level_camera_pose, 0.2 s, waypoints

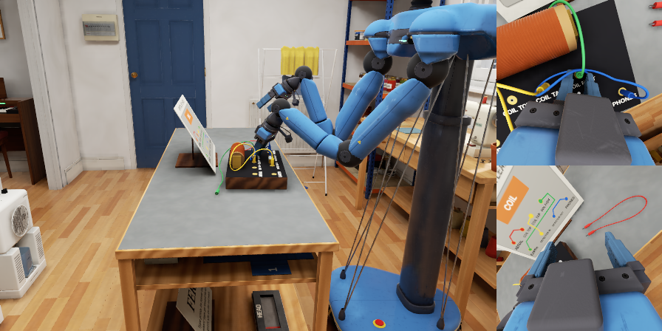R 80 264 1691, -72 66 21, 50 29 82, 94. L 37 424 1479, -41 88 24, 51 -1 86, 25. Base. Camera 493, 0 31 95, 100 -1 0
R520566673428566521550529582094 L509606620459588524551499586025 B500500500

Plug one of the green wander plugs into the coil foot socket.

L512603618
